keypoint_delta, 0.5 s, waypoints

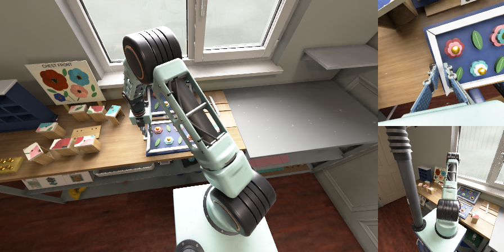R -239 684 440, 1 100 -4, 99 0 13, 17. Base. Head -8 54. Camera 740, 0 81 59, 100 0 0

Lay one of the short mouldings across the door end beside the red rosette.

R501512501508500500493500498 B500500500
